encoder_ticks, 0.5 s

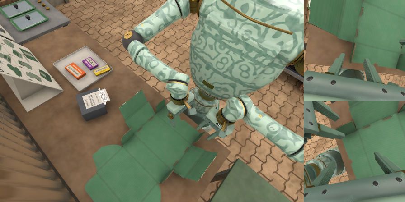R joints 66 24 -81 112 98 -93 31, 350 13 110, -7 33 -94, 98 -13 -12, 104. L joints 65 45 -92 136 73 -98 123, 332 124 89, 26 -15 -95, -1 -99 15, 51. Torso joints 386. Base. Camera 712 98 773, -42 -31 -85, -68 73 7
2794,2317,1129,3323,3161,991,2396,104,2786,2562,1005,3596,2878,936,3451,51,386,0,0,2048

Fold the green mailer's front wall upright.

2696,2276,1110,3238,3048,1050,2241,104,2788,2562,1005,3595,2882,936,3449,51,386,0,0,2048
